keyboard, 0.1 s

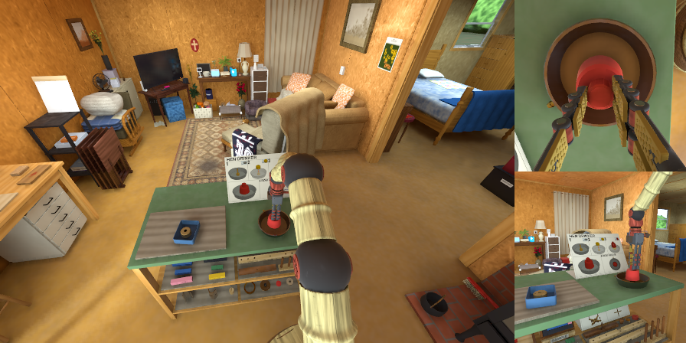R 100 900 739, 0 100 0, 4 0 -100, 32. Camera 1010, 0 63 78, 100 0 0

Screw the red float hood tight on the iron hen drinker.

> e12 x31
